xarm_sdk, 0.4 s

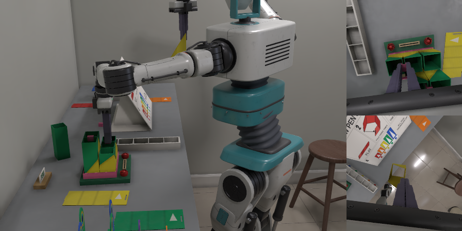R 525 -199 400, 0 0 -100, -23 -97 0, 0. L 392 392 120, 1 0 -100, -72 70 0, 13. Base. Camera -750 1294 719, 63 -70 -34, -75 -67 -2
right.set_servo_cartesian([524.6, -198.9, 399.8, -179.9, 0.3, -13.0])
right.set_gripper_position(2)
left.set_servo_cartesian([392.0, 392.1, 120.3, -179.8, 0.4, -134.2])
left.set_gripper_position(88)
base.move(0.0, 0.0, 0.0)

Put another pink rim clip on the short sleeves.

right.set_servo_cartesian([524.5, -198.9, 399.9, -179.9, 0.3, -13.0])
right.set_gripper_position(0)
left.set_servo_cartesian([391.7, 392.1, 113.7, -179.8, 0.5, -134.2])
left.set_gripper_position(161)
base.move(-0.1, 0.0, 0.0)
